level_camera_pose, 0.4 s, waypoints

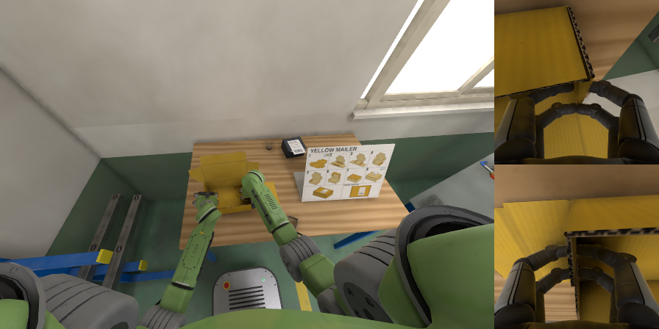R 16 818 408, -4 97 23, -99 0 -13, 0, tips 19 -9 131, 18 6 132, -18 8 129, -18 -8 130. L -209 761 375, -28 70 66, -96 -26 -14, 7, tips 19 12 131, 18 -11 130, -18 -6 129, -18 6 129. Base. Head -7 53. Camera 827, 0 80 60, 100 0 0
R504705352496597523401500487000t500500500i500500500m500500500r500500500 L448690344472570566404474486007t500500500i500500500m500500500r500500500 B500500500 E500500

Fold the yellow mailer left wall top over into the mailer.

R504703352496597523401500487013t500492499i500511499m500508500r500492500 L449688342473576559404476487020t500508500i500492500m500490500r500510500
